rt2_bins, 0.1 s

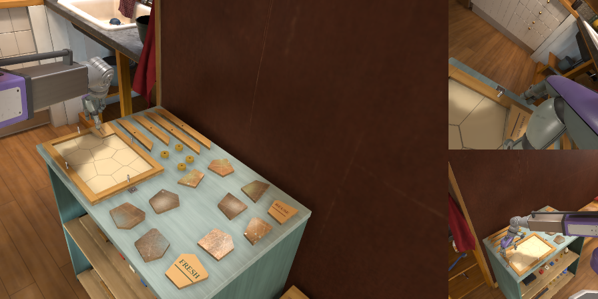R 511 510 70, 1 -13 -99, -8 99 -13, 72, tips 15 4 122, 24 91 123, 6 91 123, -9 31 78, -18 32 70. Base. Camera 339 -550 719, 46 67 -58, 86 -50 10

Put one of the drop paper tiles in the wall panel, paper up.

0 128 128 128 129 128 129 60 128 128 128 128 128 128 128 128 128 128 128 128 128 128 128 128 128 128
